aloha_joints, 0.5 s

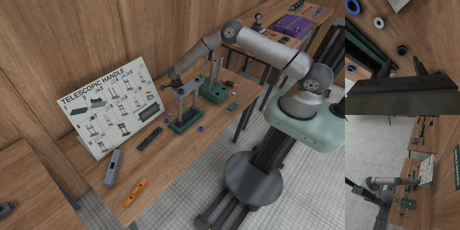R joints 85 73 22 72 -39 52 -19, 185 -565 740, -18 11 -98, -50 -86 0, 54. Torso joints 584. Base. Camera 897 41 1633, -49 -46 -74, -69 72 0
[1.491, 1.275, 0.380, 1.264, -0.673, 0.907, -0.324, 0.49, 0.584, 0.000, 0.000, 0.000]

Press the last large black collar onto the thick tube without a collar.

[1.474, 1.352, 0.361, 1.204, -0.676, 0.882, -0.328, 0.49, 0.584, 0.000, 0.000, 0.000]
